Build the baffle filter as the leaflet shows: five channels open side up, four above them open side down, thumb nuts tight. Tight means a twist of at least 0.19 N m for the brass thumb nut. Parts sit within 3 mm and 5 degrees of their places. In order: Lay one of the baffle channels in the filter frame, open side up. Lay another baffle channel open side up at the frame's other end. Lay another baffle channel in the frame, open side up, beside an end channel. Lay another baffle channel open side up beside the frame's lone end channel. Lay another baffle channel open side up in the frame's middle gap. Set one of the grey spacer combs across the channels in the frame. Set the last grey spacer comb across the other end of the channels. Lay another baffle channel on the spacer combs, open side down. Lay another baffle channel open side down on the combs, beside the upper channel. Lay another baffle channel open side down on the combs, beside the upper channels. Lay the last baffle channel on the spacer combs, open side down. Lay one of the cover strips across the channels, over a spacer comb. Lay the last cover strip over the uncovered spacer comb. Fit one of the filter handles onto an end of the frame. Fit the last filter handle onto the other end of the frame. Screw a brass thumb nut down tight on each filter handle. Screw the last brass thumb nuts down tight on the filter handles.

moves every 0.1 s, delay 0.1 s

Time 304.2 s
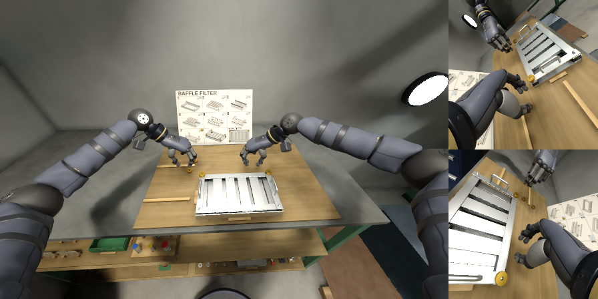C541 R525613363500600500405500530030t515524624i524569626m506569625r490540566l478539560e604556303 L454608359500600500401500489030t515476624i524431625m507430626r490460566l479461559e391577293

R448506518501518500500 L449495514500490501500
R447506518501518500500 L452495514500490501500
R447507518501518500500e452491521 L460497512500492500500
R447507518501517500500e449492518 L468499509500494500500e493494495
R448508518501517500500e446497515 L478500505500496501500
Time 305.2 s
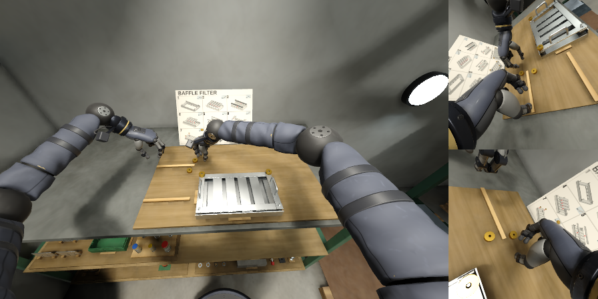C541 R471622381500600500440500580030t515524624i524569626m506569625r490540566l478539560e551555317 L427605366500600500404500471030t515476624i524431625m507430626r490460566l479461559e384573288

R480507507501507500500e472517496
R489505504500504500500e482512497
R496502503
hold
hold
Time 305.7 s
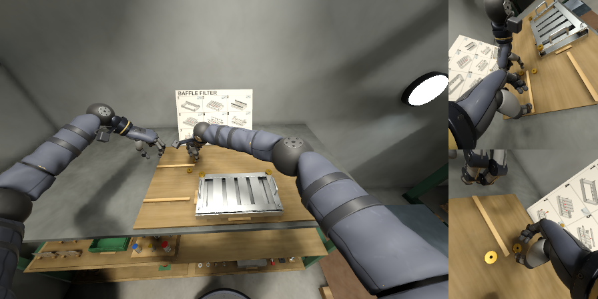C541 R465624384500600500446500584030t515524624i524569626m506569625r490540566l478539560e542561316 L427605366500600500404500471030t515476624i524431625m507430626r490460566l479461559e384573288

hold
Rt500499500i500501499m500501500
R500502500500501500500i500501499
R501503500i500501500
R501504500e501509499
R501505500
R500506499
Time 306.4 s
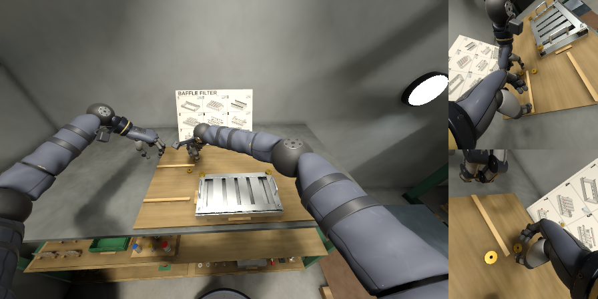C541 R465626384500600500446500584032t515523624i524570625m506570625r490540566l478539560e542564316 L427606366500600500404500471030t515476624i524431625m507430626r490460566l479461559e384573288

R500506500e501508498
R500506500e501510498
R500506500e500509498
R500505500
R500505499
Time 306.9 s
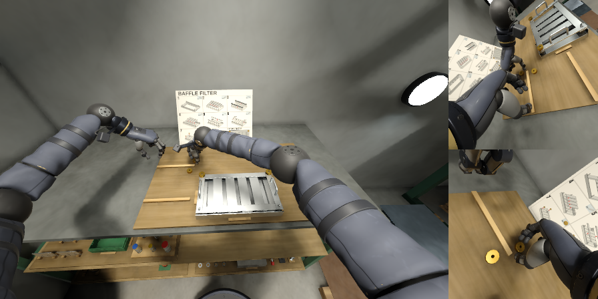C541 R465629384500600500446500584032t515523624i524570625m506570625r490540566l478539560e541567315 L427606366500600500404500471030t515476624i524431625m507430626r490460566l479461559e384573288

hold
R500501500
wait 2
Rt500504500i500496500m500497500 Lt500501500i500498500
Ri500495500m500496500
Rt500504500i500495500m500496500
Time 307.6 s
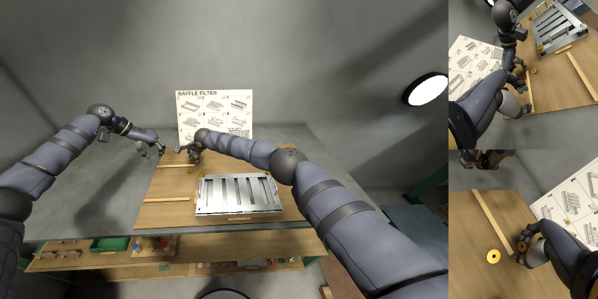C541 R465630384500600500446500584029t515525624i524569625m506569625r490540566l478539560e541568315 L427606366500600500404500471031t515476624i524430625m507430626r490460566l479461559e384573288

Rt500504500i500495500m500496500
Ri500495500m500496500
Rt500501500i500494500m500496500
Ri500498500m499500500
Rt500507499i499497499m500498499r500500499l500500499
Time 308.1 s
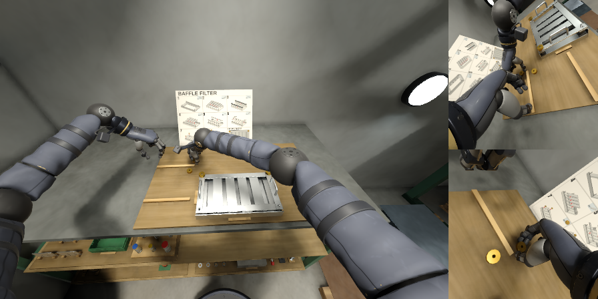C541 R465630384500600500446500584021t515527624i524563626m506564625r490540566l478539560e541568315 L427606366500600500404500471032t515476624i524429625m507430626r490460566l479461559e384573288

Rt501513497i499495498m500497498r500500497l501500497
Rt502516496i499494498m500494498
Rt502514496i499493498r500500497l501501497
Rt502514496i499492498m500493498r500500497l501501497
Rr500500497
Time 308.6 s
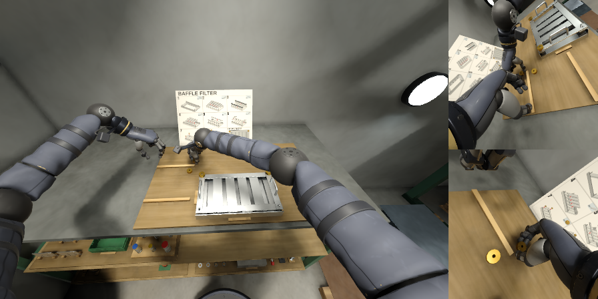C541 R465630384500600500446500584019t515530624i524563626m506564625r490540563l479539556e541568315 L427606366500600500404500471032t515476624i524429625m507430626r490460566l479461559e384573288

Rr500500497l500500498
Ri498492497r500500497l500500498
hold
R500499500r500501497l500501498 L501500500
R500492500 L505502500
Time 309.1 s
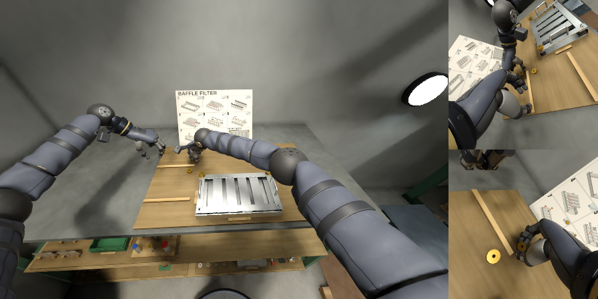C541 R465630384500600500446500584018t515530624i524563625m506563625r490540558l479540553e541568315 L427606366500600500404500471032t515476624i524429625m507430626r490460566l479461559e384573288

R503485498500499500500 L512504500
R515479489501495500500 L523508500500501500500
R528477479500490500500i499492498r499501499l500501499 L533512501
R540479471500486500500e564485503 L540517501500502501500
R547483466499484500500 L542520501
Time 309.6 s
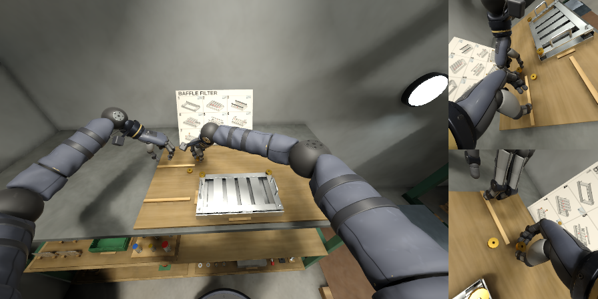C541 R475620376500600501436499577018t515530624i524563626m506563625r490541556l478541551e561562317 L441611367500600499404500473032t515476624i524429625m507430626r490460566l479461559e389576292

R549486463499483500500r500502499 L539522501500501500500
R548486462499483500500 L534522501501501499500
R548488462499482500500 L528520500501501499500
R549489463499482500500e554494478 L522516500
R549490463499482500500e552494473 L515511500e507502505
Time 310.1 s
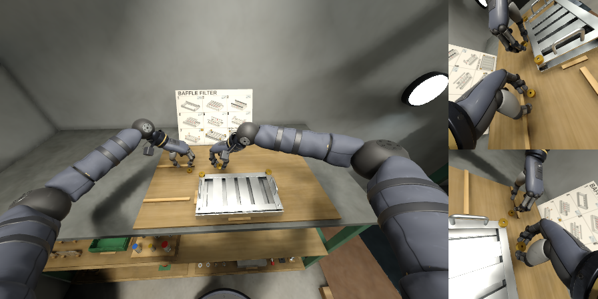C541 R502613356500600501415499553018t515530624i524563626m506563625r490543556l478542551e594558309 L458622367500600500403500474032t515476624i524429625m507430626r490460566l479461559e396583296

R549490463499482500500e549496470 L508506500
R549490462499483500500 L503502500500501500500
R549490462499483499500
R549490463499482499500
R548492463499482500500
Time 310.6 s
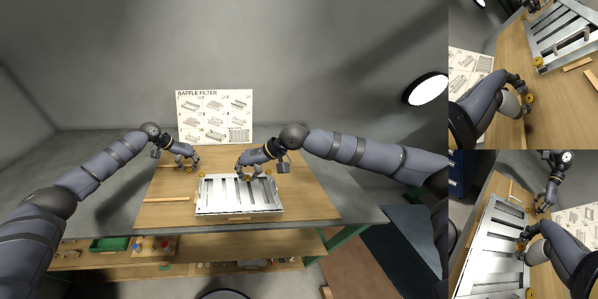C541 R530607334500600501402500520018t515530624i524563626m506563625r490543556l478542551e619558290 L460624367500600500403500475032t515476624i524429625m507430626r490460566l479461559e397583297

R546496464499483500500
R543502467499484500500
R533512475499488500500
R523518483499491500500e511500480 L500500500
R514517489499494499500e506501488
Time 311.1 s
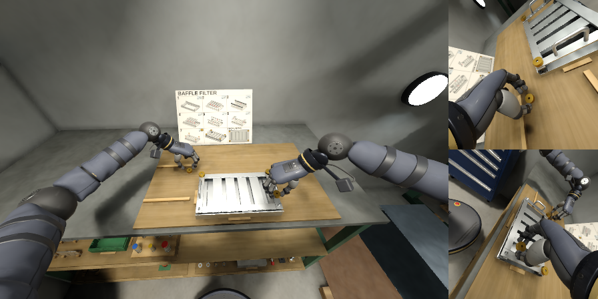C541 R547611320500600501400500498018t515530624i524563626m506563625r490543556l478542551e631559272 L460624367500600500403500475032t515476624i524429625m507430626r490460566l479461559e397583297

R508510494499497499500e503501494
R504505497
hold
R500500500
hold
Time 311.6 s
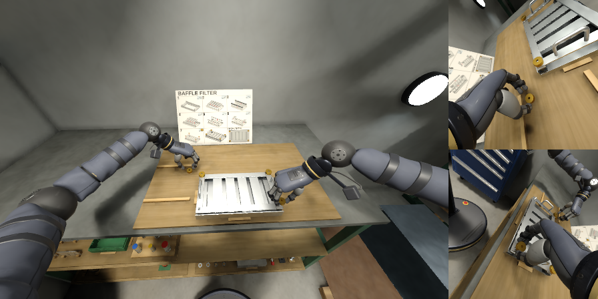C541 R550614319500600500400500496018t515530624i524563626m506563625r490543556l478542551e632559270 L460624367500600500403500475032t515476624i524429625m507430626r490460566l479461559e397583297

hold
R499501500 L500501499
R499502500500500501500 L501503499
R500503500 L501505500
R500503500 L500505500
R500503500 L500505500
R500503500 L500506500
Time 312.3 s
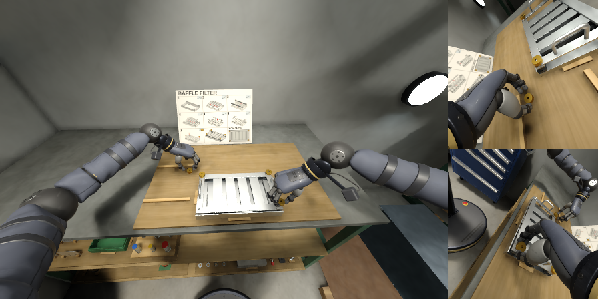C541 R550615319499600500400499496018t515530624i524563626m506563625r490543556l478542551e631560270 L460626367500600500403500475032t515476624i524429625m507430626r490460566l479461559e398584296

R500504500 L500506499
R500504499 L500506499
R500504499 L500506500
R500504500 L500505500
R500503500
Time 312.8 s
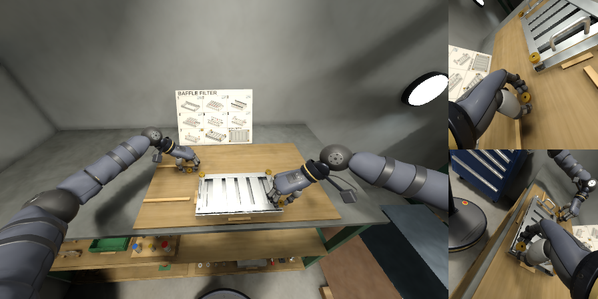C541 R550618319499600500400499496018t515530624i524563626m506563625r490543556l478542551e631561270 L461629367500600500403500475032t515476624i524429625m507430626r490460566l479461559e398585296

hold
L500500500
hold
R500500500
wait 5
Lt500495500i500504500m500506499
hold
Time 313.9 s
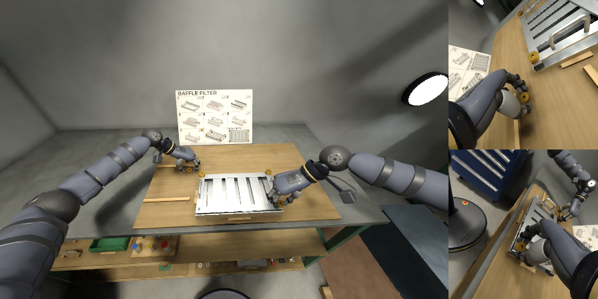C541 R550618319499600500400499496018t515530624i524563626m506563625r490543556l478542551e632561270 L461630367500600500403500475030t515476624i524430625m507431625r490460566l479461559e398585296

Li500504500m500506500
Lt500496500i500504500m500505500
Lt500501500i500504500m500499500
Rt503514496m499493497 Li500504500
Li500504501
